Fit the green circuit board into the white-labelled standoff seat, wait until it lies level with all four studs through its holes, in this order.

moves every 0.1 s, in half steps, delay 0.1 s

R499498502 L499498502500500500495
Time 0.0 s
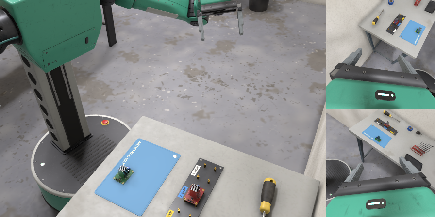C543 R386641400577562488515464408110e289680425 L543637479507568427401514504110e533665583

L487504490500502500500
L470512472499506502491
L449524451501510503500
L433530435501512503492
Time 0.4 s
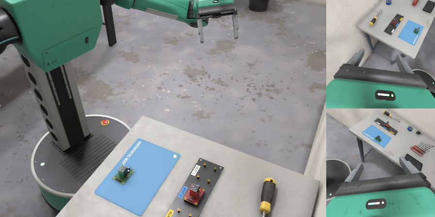C543 R386641400577563488515464408110e289680425 L539638475504568427401514507096e533666581

L424534428501514503500
L424536428503514504491
L425536429502514505500e484528427
L425536429500516504492
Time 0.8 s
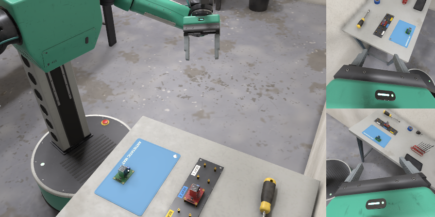C543 R386641399577563488515464408110e289680425 L524646459496570428402511517079e532670569

L424538428501516503500
L424538428501514503491
L425538429500514504500
L427540429500514504500
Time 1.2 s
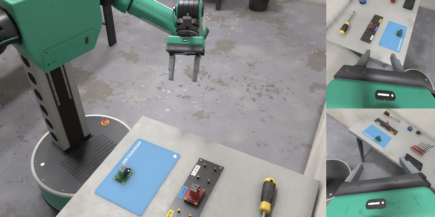C543 R386641399577563488515464408110e289680425 L508654444486570430404508527062e528675554

L427542429500514504500
L429542430503514504500e464522434
L429542430501514503500
L429544430500516504497
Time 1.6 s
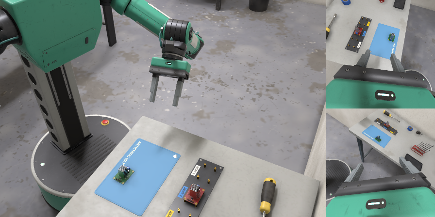C543 R386641399577563488515464408110e289680425 L493663428477570433407505537062e522679541

L431548431500514504497
L434552433500514504500
L438552438501514503500
L448552446501512503500e456516455
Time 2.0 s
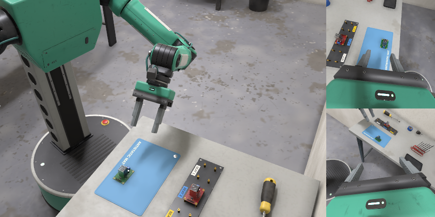C543 R386642399577563488515464408110e289680425 L479674413467570436412502547059e513682528

L460546457501510503500
L473538471501508503500
L485522485499504502500
L494510494
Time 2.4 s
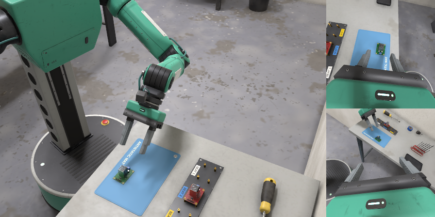C543 R386642399577563488515464408110e289680425 L472683405462570439415500553059e506685521

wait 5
L500496504
hold
L500496504
hold
hold
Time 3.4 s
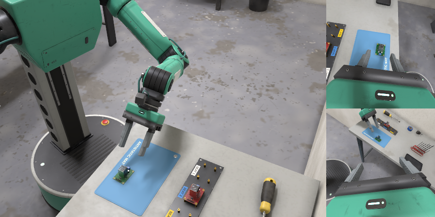C543 R386641399577563488515464408110e289680425 L471684404462569439415500553059e505685521

L487522486500500500494
L474546469500500500483
L469552462500502500500
L475540467498502499496
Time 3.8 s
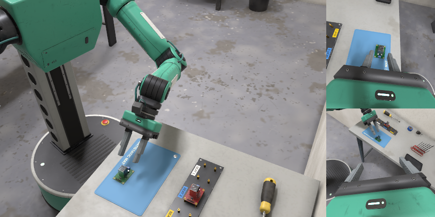C543 R386641399577563488515464408110e289680425 L467690400461570440416500554042e503687519

L482528479
L490516490
L497506496
hold
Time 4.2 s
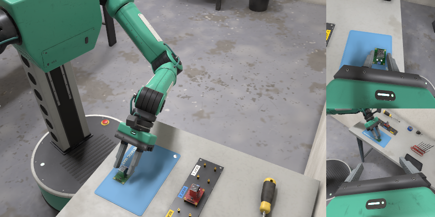C543 R386641399577563488515464408110e289680425 L464696395461569439416500554038e499688516

L499498502
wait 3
L501498503500500500472
hold
hold
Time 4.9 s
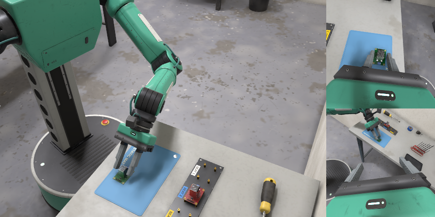C543 R386641399577563488515464408110e289680425 L464696395461569439416500554028e499688515

hold
L503488504
L510470503
L530452503
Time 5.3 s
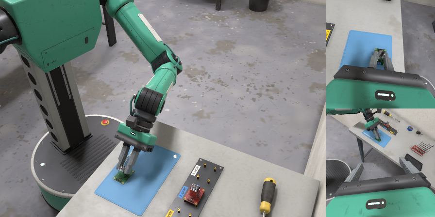C543 R386642399577563488515464408110e289680425 L464696395461569439416500554019e499688515

L558446503500498500500
L582450505e528470499
L596462505500498500500e526472503
L598472505500498500500
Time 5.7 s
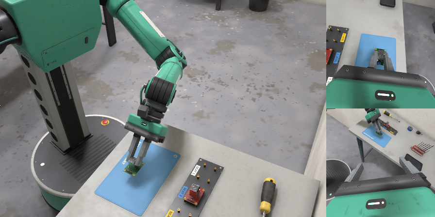C543 R386641399577562488515464408110e289680425 L473687395462570439415500553019e504682515

L598480505500496500500
L600488505
L600492505498496499500
L602500506
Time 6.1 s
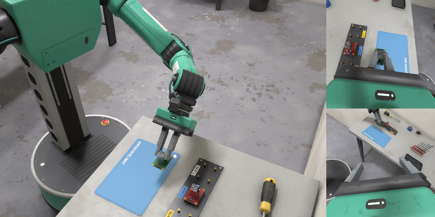C543 R386641399577563488515464408110e289680425 L493682396462570439415500552019e509676516

L602504506500496500500
L593510506
L585516504
L566524505498498499500
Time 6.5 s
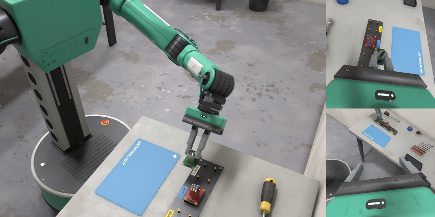C543 R386641399577563488515464408110e289680425 L517683396464569438414500550019e513670517

L544526504
L523526504
L508514502
L501506503
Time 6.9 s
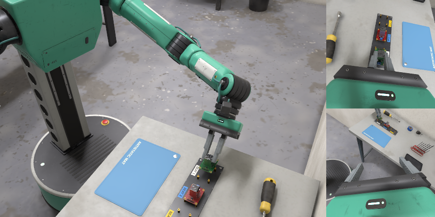C543 R386641399577563488515464408110e289680425 L527688397464569437413500550019e514669516

hold
hold
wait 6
L494498494502500501500
L490500485503500504500
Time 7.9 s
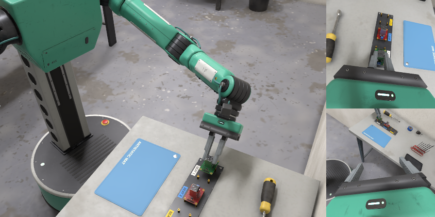C543 R386641399577563488515464408110e289680425 L527690397464569437413500550019e513669517

L488502484
L491504488
L497502496
L499502502
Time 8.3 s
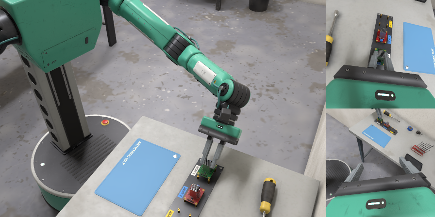C543 R386642399577563488515464408110e289680425 L526691393463569438413498550019e512667513

L499502502
L499502502
L499502502
L500502504
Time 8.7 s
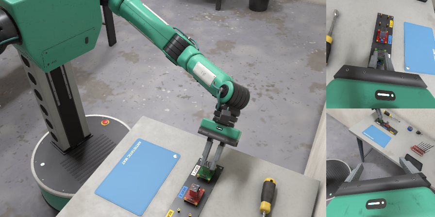C543 R386641399577563488515464408110e289680425 L526691393463569438413498549019e511667513

hold
hold
hold
L499500502
L499502502
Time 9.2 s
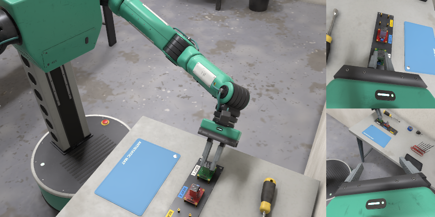C543 R386642399577563488515464408110e289680425 L526692393463569438413498550019e511668513

L498504503
L500504504500500500500
hold
hold
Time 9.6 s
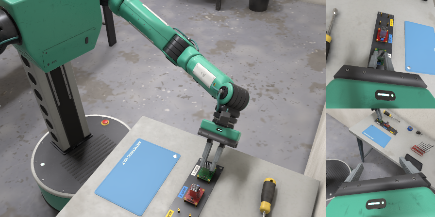C543 R386641399577563488515464408110e289680425 L525693393463569438413499550019e511668513

hold
L501500503502500501521
L499500502502500501525
hold
hold
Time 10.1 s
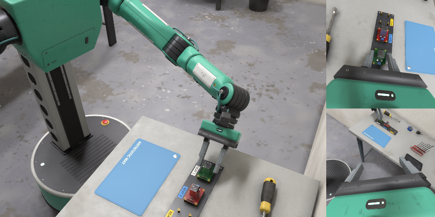C543 R386642399577563488515464408110e289680425 L525693393463570439413498550044e511668512

L500496504
L502494505498500499509
L505484512
L510468519500500500506e506498506
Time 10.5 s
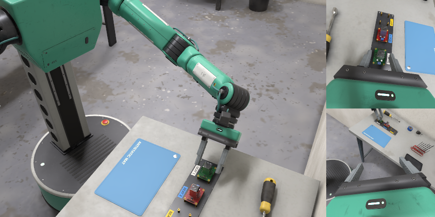C543 R386641399577563488515464408110e289680425 L526693393463570438413498550053e511668513

L517444530
L521426539500500500507
L526416544
L524416543500500500504
